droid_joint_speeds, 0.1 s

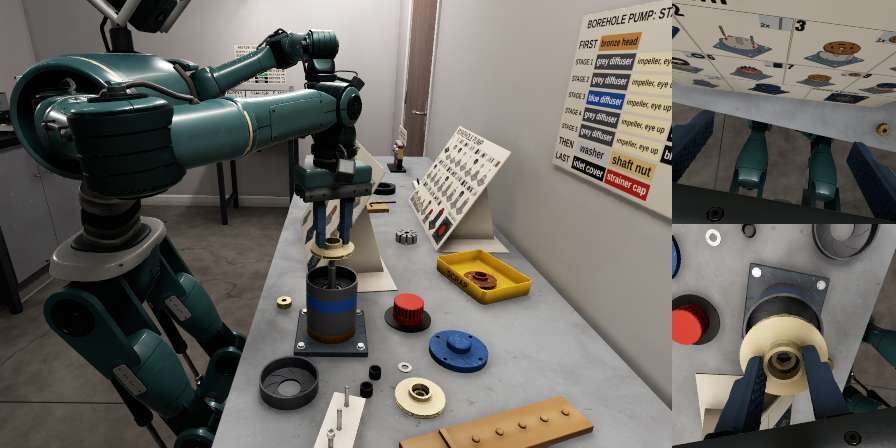R joints 94 55 -90 110 -86 93 -59, 430 -240 190, -1 0 -100, -92 -39 1, 31. L joints 116 33 -99 107 -68 89 -108, 404 101 280, 0 0 -100, 0 -100 0, 110. Torso joints 413. Base. Camera 425 -850 457, 2 93 -37, 100 -1 1

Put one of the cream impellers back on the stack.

[-0.03, 0.01, -0.01, 0.00, -0.03, -0.03, 0.04, 0.76, 0.00, 0.00, 0.00, 0.00, 0.00, 0.00, 0.00, 0.00, 0.000, 0.000, 0.000, 0.00]
